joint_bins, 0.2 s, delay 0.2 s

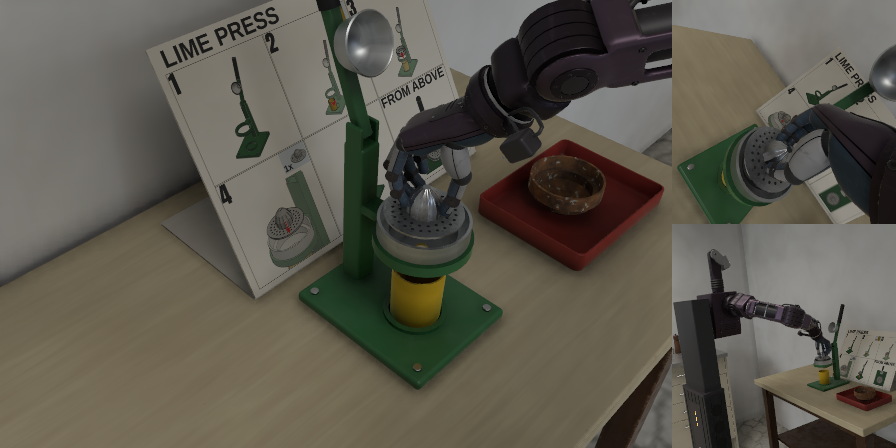R joints 37 76 -58 113 50 -44 36, 454 -301 176, 0 0 -100, 98 19 0, 28, tips 13 19 105, 18 60 105, 3 60 106, -11 54 102, -23 56 92. Torso joints 801. Base. Camera 191 207 630, 45 -61 -65, -80 -59 0

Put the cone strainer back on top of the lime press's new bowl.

125 126 127 125 124 131 129 42 128 128 128 128 128 128 128 128 128 128 128 128 128 128 128 128 128 128 128
